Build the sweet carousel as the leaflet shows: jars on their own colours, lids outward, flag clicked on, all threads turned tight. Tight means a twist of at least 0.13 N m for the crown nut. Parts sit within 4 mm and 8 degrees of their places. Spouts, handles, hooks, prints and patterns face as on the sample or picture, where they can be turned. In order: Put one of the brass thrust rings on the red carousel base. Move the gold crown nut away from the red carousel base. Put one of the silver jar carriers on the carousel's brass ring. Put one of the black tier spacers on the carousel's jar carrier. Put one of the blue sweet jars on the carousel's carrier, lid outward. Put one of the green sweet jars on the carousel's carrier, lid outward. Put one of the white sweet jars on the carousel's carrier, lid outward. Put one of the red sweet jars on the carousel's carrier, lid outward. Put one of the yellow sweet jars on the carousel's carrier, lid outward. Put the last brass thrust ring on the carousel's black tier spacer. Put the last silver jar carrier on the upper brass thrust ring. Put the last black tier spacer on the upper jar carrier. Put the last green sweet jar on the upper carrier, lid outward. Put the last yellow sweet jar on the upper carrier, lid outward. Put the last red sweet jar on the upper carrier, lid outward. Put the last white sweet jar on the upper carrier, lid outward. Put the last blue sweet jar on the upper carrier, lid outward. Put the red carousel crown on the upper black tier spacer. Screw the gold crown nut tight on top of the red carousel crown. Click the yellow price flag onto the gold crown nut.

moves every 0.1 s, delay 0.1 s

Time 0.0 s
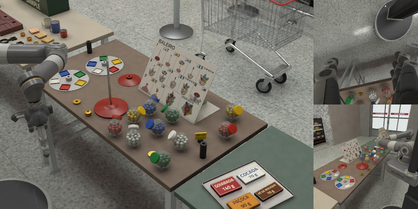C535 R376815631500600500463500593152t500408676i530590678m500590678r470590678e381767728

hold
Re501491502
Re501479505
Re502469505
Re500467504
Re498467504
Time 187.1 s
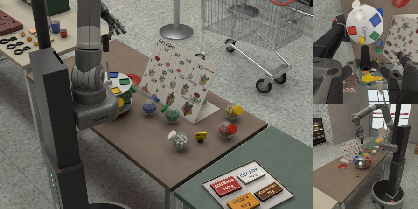C535 R434767769528590468579496561024t500475676i530594676m500522678r470595676e432668701

R500517499
R499520499501500499500
R500518499
R500513499
R500511499
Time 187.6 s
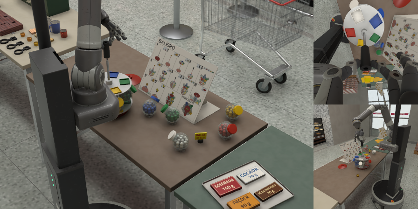C535 R434777768530590469580494560024t500475676i530594676m500522678r470595676e432669704

R500510500
R500510500
R500511500
R500515499
R500521500
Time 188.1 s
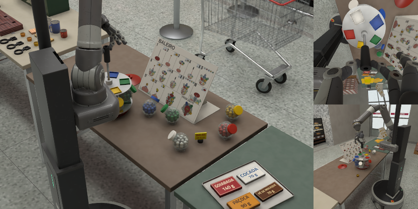C535 R434784768530590469579494560024t500475676i530594676m500522678r470595676e433671707

R500529500
R500536500
R500537500
R500534500
R500526500
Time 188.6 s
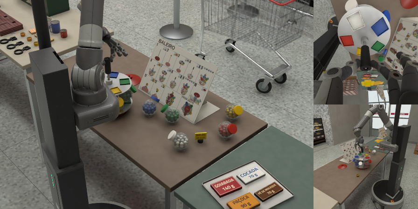C535 R434801768530590469580495560024t500475676i530594676m500522678r470595676e434676714

R500518499
R500512499501500500500
R500509499
hold
hold
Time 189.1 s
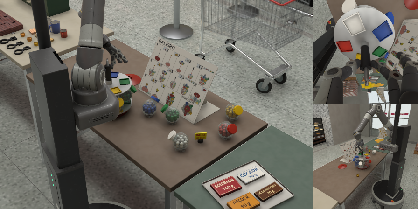C535 R434809768530590469580494560024t500475676i530594676m500522678r470595676e434680720

hold
R500500500
Rt500514495m500484494r500499500
Rt500503501m500491498
Rt500478507i500499501m500512504r500498500
Rt500452506i500497502m500540506r500497501
